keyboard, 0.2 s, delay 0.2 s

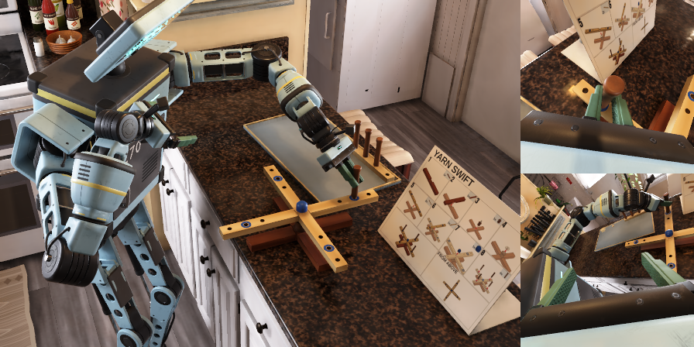R -199 799 1339, 51 40 76, 65 39 -65, 110. L 282 1059 1460, 60 66 -45, -62 3 -78, 17. Base. Camera 1209, 0 58 82, 100 -1 0

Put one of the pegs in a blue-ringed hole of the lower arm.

L> d1 f2 s1 x16
